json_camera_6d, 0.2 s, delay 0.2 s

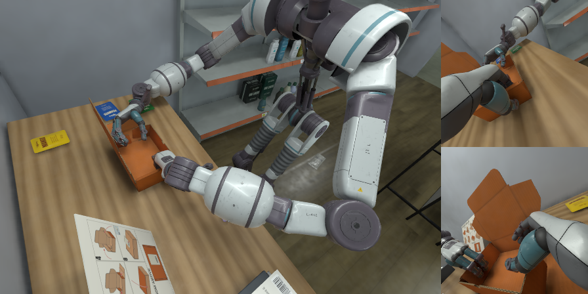R -349 -35 938, 44 86 -24, -77 23 -59, 53, tips 23 22 153, 30 95 154, 7 96 155. L -203 107 884, -23 56 80, 55 75 -37, 19, tips 22 -56 151, 30 -92 154, 6 -98 153. Base. Camera 1562, 14 -67 -73
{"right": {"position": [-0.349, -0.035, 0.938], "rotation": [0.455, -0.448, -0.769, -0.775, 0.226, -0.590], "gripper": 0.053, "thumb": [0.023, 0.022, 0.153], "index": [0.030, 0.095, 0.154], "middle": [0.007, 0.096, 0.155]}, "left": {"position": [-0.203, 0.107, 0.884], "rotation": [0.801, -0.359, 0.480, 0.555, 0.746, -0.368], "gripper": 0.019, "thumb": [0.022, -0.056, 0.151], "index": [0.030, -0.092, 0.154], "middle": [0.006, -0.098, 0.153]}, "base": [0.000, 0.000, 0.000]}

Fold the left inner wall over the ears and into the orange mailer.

{"right": {"position": [-0.348, -0.030, 0.941], "rotation": [0.442, -0.463, -0.768, -0.779, 0.226, -0.585], "gripper": 0.054, "thumb": [0.021, 0.020, 0.153], "index": [0.030, 0.095, 0.154], "middle": [0.006, 0.095, 0.155]}, "left": {"position": [-0.207, 0.108, 0.889], "rotation": [0.798, -0.365, 0.479, 0.587, 0.647, -0.486], "gripper": 0.000, "thumb": [0.025, -0.076, 0.142], "index": [0.029, -0.078, 0.152], "middle": [0.006, -0.091, 0.153]}, "base": [0.000, 0.000, 0.000]}
